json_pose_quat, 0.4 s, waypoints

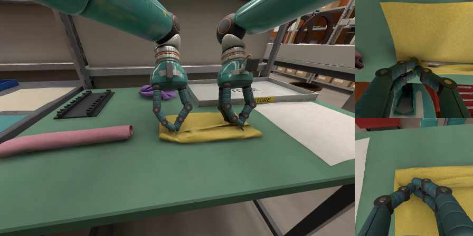R 448 -211 24, -53 0 -85, 1 100 -1, 0, tips 0 -5 146, 12 4 147, -12 6 148. L 448 -40 27, -54 0 -84, -2 -100 1, 0, tips 0 9 145, 12 -3 146, -12 -2 146. Base. Head -9 31. Camera 197 -14 201, 84 -13 -52, -15 -99 0
{"right": {"position": [0.448, -0.211, 0.024], "rotation": [0.277, -0.008, -0.961, 0.002], "gripper": 0.000, "thumb": [0.000, -0.005, 0.146], "index": [0.012, 0.004, 0.147], "middle": [-0.012, 0.006, 0.148]}, "left": {"position": [0.448, -0.040, 0.027], "rotation": [0.004, 0.959, -0.009, -0.282], "gripper": 0.000, "thumb": [0.000, 0.009, 0.145], "index": [0.012, -0.003, 0.146], "middle": [-0.012, -0.002, 0.146]}, "base": [0.000, 0.000, 0.000], "head": [-0.149, 0.549]}

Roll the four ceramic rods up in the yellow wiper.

{"right": {"position": [0.449, -0.211, 0.024], "rotation": [0.277, -0.008, -0.961, 0.003], "gripper": 0.001, "thumb": [0.000, 0.003, 0.142], "index": [0.012, -0.003, 0.145], "middle": [-0.012, -0.002, 0.145]}, "left": {"position": [0.449, -0.040, 0.027], "thumb": [0.000, 0.004, 0.143], "index": [0.012, 0.000, 0.145], "middle": [-0.012, 0.002, 0.145]}}
